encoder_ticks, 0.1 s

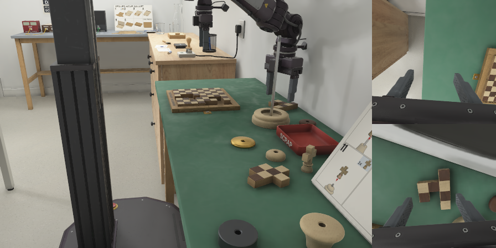R joints 23 -8 -20 41 -2 -66 0, 506 -55 47, 0 0 -100, 39 -92 0, 79. L joints -9 -1 33 98 -82 -86 49, 335 330 152, 1 0 -100, -1 -100 0, 73. Torso joints 946. Base. Camera 73 -962 325, 13 92 -37, 99 -14 0
2313,1954,1819,2519,2029,1302,2053,79,1951,2035,2423,3159,1115,1070,2600,73,946,0,0,2048

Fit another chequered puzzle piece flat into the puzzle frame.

2314,1954,1819,2514,2029,1306,2052,79,1952,2035,2423,3159,1116,1070,2600,73,946,0,0,2048
